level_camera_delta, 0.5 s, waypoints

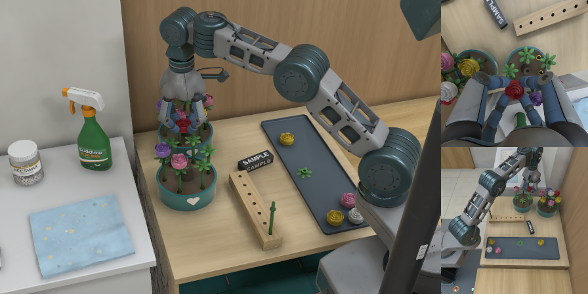R -75 866 1158, 1 100 0, -70 0 -71, 34, tips 0 -26 157, 27 0 157, 0 27 157, -27 0 157. Base. Camera 1059, 1 63 78, 100 -2 0

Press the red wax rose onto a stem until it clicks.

R466512496500500500486t500507497i485500494m500486494r514500494
